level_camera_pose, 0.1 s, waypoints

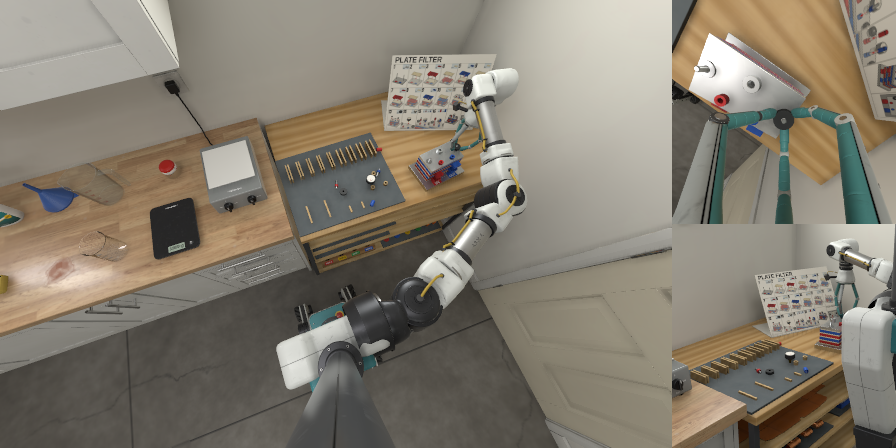R 490 856 667, -1 100 0, 85 1 52, 25, tips 0 -19 199, 16 9 199, -16 10 199. Base. Camera 974, -1 93 36, 100 1 0
R623714417499600500585501552025t500500500i500500500m500500500 B500500500

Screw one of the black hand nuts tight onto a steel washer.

R622714417500600500600500491011t500509497i490492496m509490496
